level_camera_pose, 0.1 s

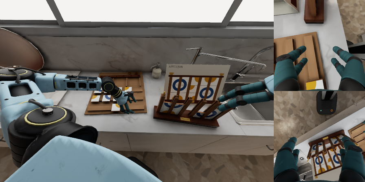R 307 225 117, 0 100 0, -85 0 52, 112, tips 19 -66 131, 19 66 131, -19 66 131, -19 -66 131. L -37 523 323, 51 86 -7, -16 1 -99, 67, tips 18 42 131, 19 -42 131, -19 -41 131, -19 41 131. Base. Head 32 49. Camera 1532, 0 75 66, 100 0 0
R577556279500600500415500552112t500500500i500500500m500500500r500500500 L491631331551586493484501401067t500500500i500500500m500500500r500500500 B500500500 E500500

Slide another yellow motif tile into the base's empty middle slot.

L475630347556583498495501400067
